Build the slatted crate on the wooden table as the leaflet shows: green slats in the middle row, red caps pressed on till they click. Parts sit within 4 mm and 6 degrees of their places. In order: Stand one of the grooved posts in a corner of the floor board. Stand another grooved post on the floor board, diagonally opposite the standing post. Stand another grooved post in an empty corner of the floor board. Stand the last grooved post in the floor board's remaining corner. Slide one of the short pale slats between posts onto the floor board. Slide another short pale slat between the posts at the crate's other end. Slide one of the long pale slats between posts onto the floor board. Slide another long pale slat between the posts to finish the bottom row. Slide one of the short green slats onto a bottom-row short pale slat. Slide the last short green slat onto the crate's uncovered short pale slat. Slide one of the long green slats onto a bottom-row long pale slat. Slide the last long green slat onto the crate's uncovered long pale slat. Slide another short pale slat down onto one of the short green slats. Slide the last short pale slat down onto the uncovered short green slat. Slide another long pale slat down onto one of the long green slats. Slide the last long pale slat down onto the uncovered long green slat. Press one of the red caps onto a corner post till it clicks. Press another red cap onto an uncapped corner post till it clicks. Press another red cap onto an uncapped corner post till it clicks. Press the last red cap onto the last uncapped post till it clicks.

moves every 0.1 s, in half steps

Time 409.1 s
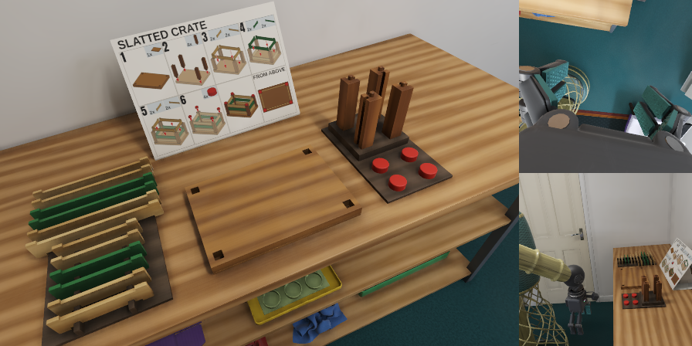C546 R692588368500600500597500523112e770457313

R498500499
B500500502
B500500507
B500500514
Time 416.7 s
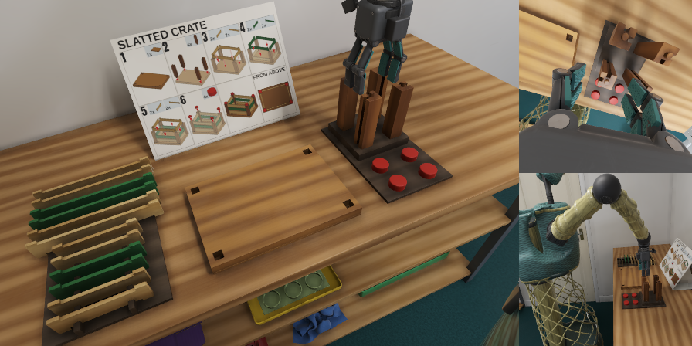C546 R547593400500600501591500541072e637457385

R509508494501510498500
hold
R501500498500502500500
hold
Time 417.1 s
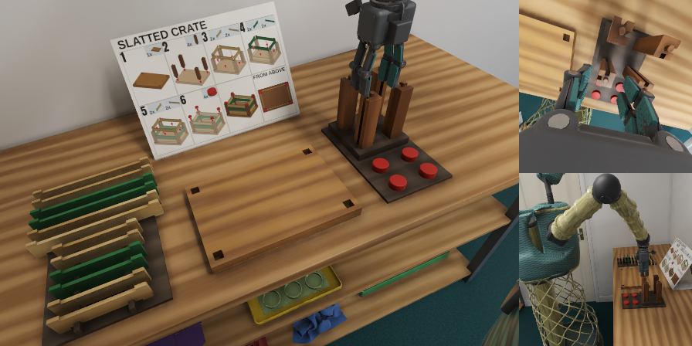C546 R548594400500600501593500538054e637457385

hold
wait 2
R498498499
R498498499
R498498499
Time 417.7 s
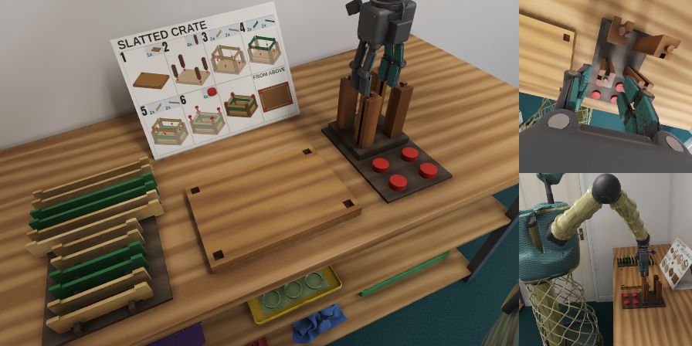C546 R547594400500600501592500538054e637457385

R498498499
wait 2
R498508499
R498518499
R499532502
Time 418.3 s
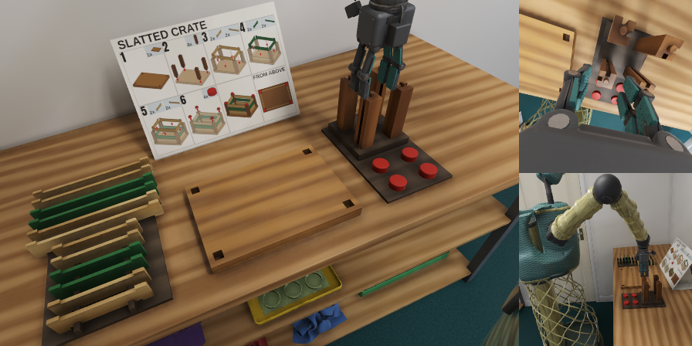C546 R547596399500600501592500538054e636457386

R499542502
R498546499
R500542497
R500530497
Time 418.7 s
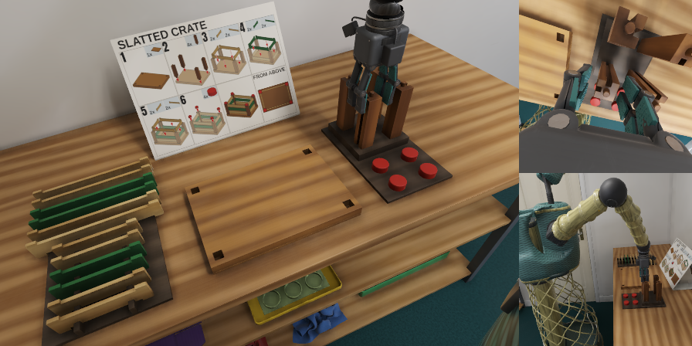C546 R547605400500600501592499538054e631462390

R500516500
R500506500
hold
hold
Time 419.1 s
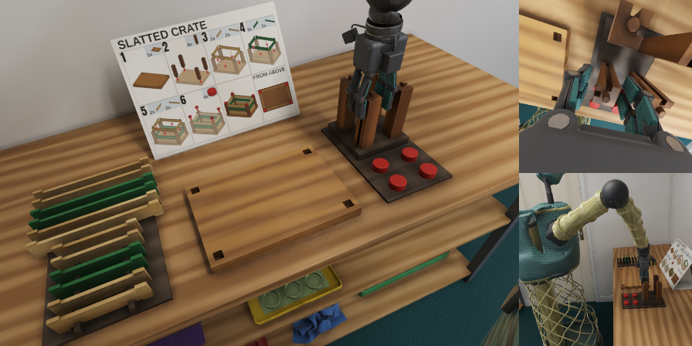C546 R547608400500600501592500538054e630463391

R498498499500500500460
R500500497500500500460
R500500497500500500460
R500500500500500500464
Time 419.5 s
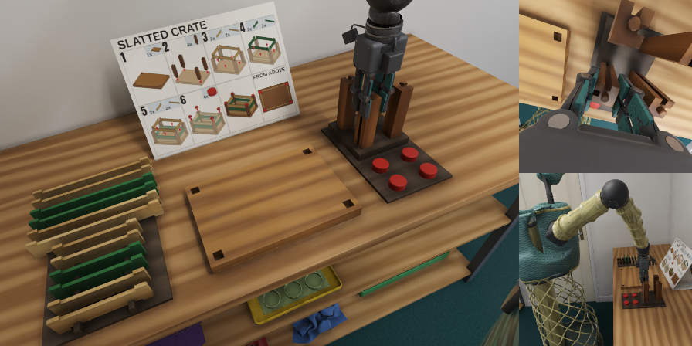C546 R547608400500600501592500538031e630463391

hold
hold
hold
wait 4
R500488500
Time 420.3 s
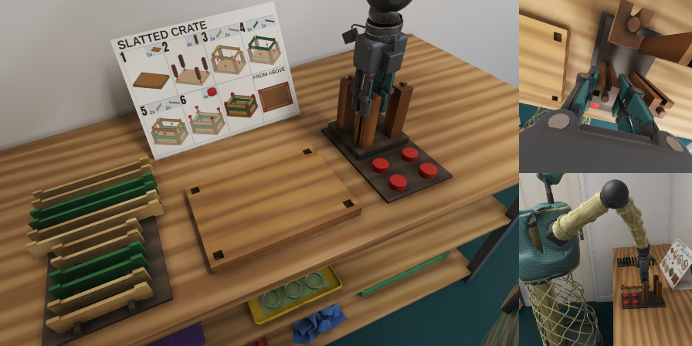C546 R547607400500600501592500538031e630463391

R498472499
R497446493
R493428483
R480442449
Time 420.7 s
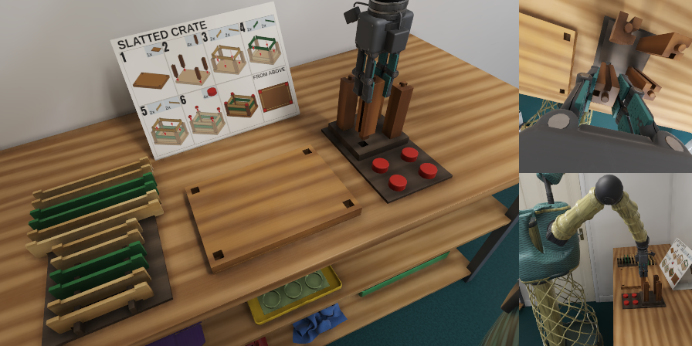C546 R546595397499600501593500538031e635458387

R466470420e460460491
R458492407
R456498403
R460502401
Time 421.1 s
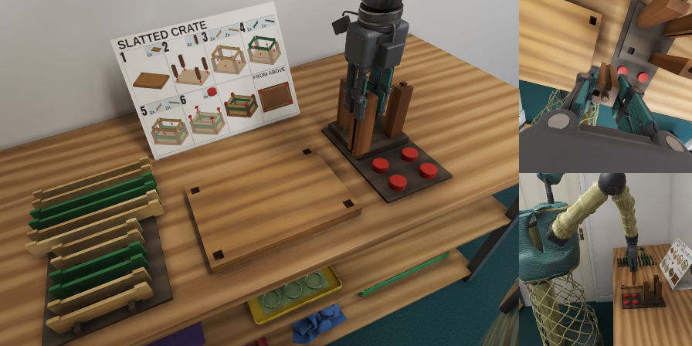C546 R537593376500600502592499538031e623450386

R462502405
R466502417
R471502433
R479502453
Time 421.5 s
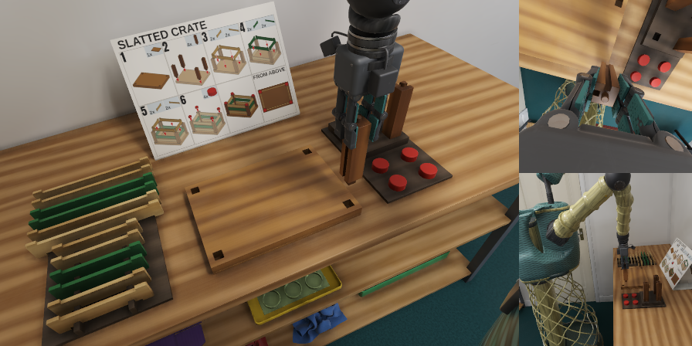C546 R530594360500600502592499538031e607446386

R488500472
R496500488
hold
hold
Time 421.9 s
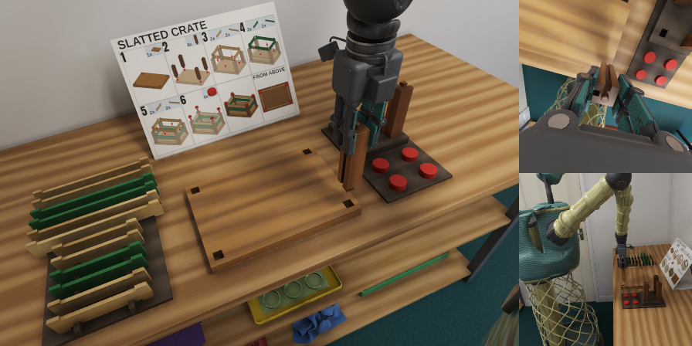C546 R530594357500600501592500538031e604446386

hold
R498498499
hold
hold
R501508496500498500500
